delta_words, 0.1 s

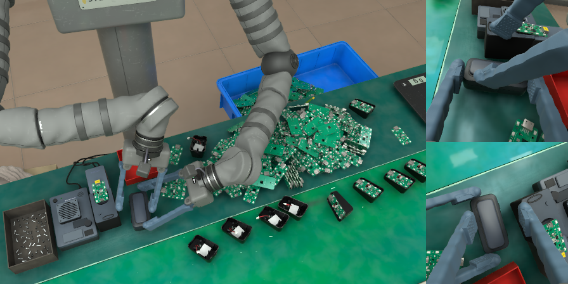R -155 874 435, -21 87 -44, -95 -28 -10, 60. L -132 904 445, -88 42 -20, -23 0 97, 90. Camera 940, 2 82 58, 100 -3 0

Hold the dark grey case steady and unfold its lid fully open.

R right 8 down 28 away 1 tipaway 0 L right 3 down 12 away 1 tipright 1 close 1
